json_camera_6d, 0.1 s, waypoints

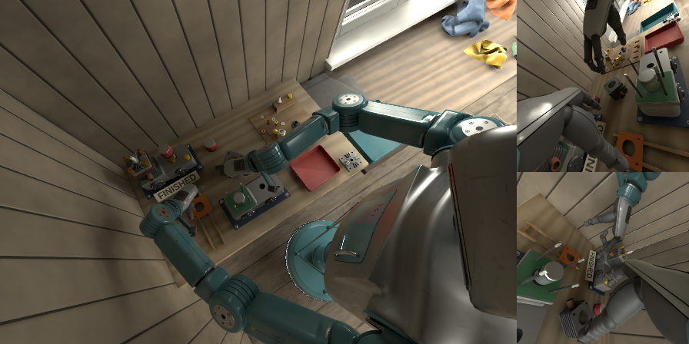R -72 -6 844, -3 4 100, -100 8 -3, 95, tips 15 -8 124, 21 102 125, 4 102 125. L -217 103 842, 3 35 94, -23 91 -33, 68, tips 15 10 124, 15 -103 124, 6 -44 74. Base. Camera 993, -3 -35 -94
{"right": {"position": [-0.072, -0.006, 0.844], "rotation": [0.079, 0.996, -0.035, -0.997, 0.077, -0.031], "gripper": 0.095, "thumb": [0.015, -0.008, 0.124], "index": [0.021, 0.102, 0.125], "middle": [0.004, 0.102, 0.125]}, "left": {"position": [-0.217, 0.103, 0.842], "rotation": [0.972, 0.210, -0.109, -0.235, 0.913, -0.333], "gripper": 0.068, "thumb": [0.015, 0.010, 0.124], "index": [0.015, -0.103, 0.124], "middle": [0.006, -0.044, 0.074]}, "base": [0.000, 0.000, 0.000]}

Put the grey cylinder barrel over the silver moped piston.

{"right": {"position": [-0.088, -0.030, 0.902], "rotation": [-0.090, 0.981, -0.170, -0.996, -0.087, 0.029], "gripper": 0.096, "thumb": [0.015, -0.008, 0.124], "index": [0.021, 0.102, 0.125], "middle": [0.004, 0.101, 0.125]}, "left": {"position": [-0.218, 0.105, 0.842], "rotation": [0.974, 0.202, -0.105, -0.226, 0.915, -0.336], "gripper": 0.068, "thumb": [0.015, 0.010, 0.124], "index": [0.015, -0.103, 0.124], "middle": [0.006, -0.043, 0.075]}, "base": [0.000, 0.000, 0.000]}
